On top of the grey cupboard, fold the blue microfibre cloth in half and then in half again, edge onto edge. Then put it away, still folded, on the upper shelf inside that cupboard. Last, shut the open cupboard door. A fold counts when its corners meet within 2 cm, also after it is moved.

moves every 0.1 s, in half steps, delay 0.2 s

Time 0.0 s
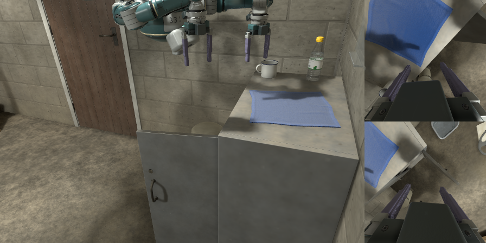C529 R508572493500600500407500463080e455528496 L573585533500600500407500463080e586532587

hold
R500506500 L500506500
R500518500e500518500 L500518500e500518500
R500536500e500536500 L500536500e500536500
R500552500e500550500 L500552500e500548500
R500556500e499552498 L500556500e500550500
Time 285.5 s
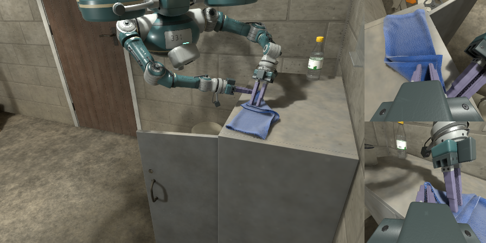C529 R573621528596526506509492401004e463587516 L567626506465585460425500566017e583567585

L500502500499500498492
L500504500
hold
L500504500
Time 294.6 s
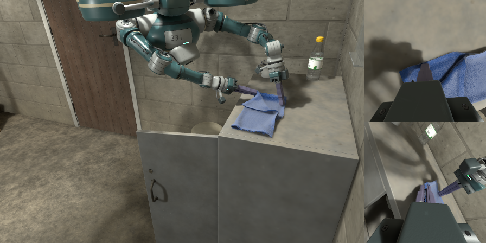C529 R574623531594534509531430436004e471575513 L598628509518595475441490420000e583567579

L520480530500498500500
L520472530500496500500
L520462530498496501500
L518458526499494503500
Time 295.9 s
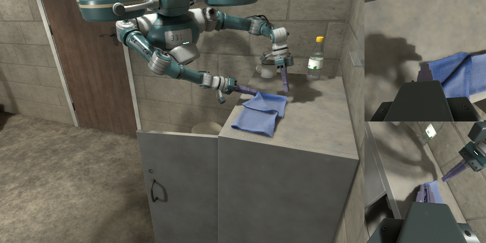C529 R574623531594534509531430436004e471575513 L605618519518595475443489418000e585560589

L464480483496538498500
L463480485496540498516
L461480483495540496500
L461480483497540495506
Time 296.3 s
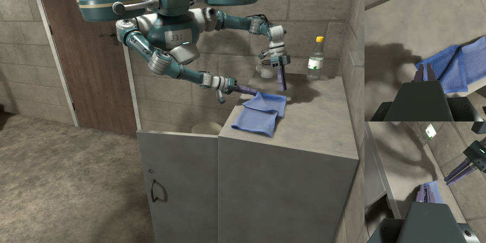C529 R574623531594534509531430436004e471575513 L599615517515594470428489431014e585559590

L461480483498540497500
L463482485496540498500
L464490486495540496500
L468498488493540497500e501492502
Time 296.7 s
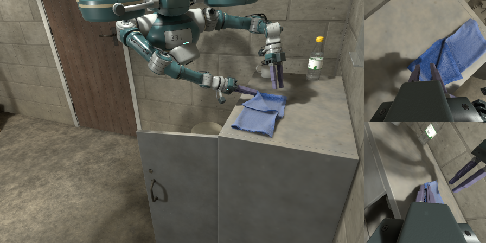C529 R574623531594534509531430436004e471575513 L592611514509593465412490453027e585559590

L467504491493540497500
L470506492493538497500
L468508493493538497500
L468508493492538498500
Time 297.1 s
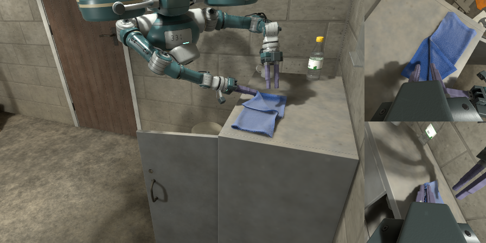C529 R574623531594534509531430436004e471575513 L585610511500592460403491479027e586558591

L469508494492540498500
L469506494492540498500
L468506493493540497500
L468508493493538497500
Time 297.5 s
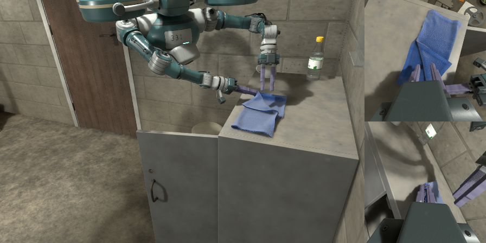C529 R574623531594534509531430436004e471575513 L579612510491590456400492505027e585558592

L467508494493540497500
L468508496492540498500
L468512496491540497500
L469520497492538498500
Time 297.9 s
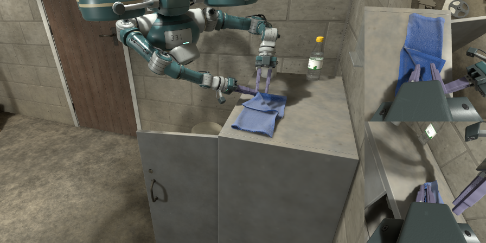C529 R574623531594534509531430436004e471575513 L573613509481588456405495531027e585560591

L467528501493538497500
L470534502494534499500
L475538503494526499500
L484538501496516501500
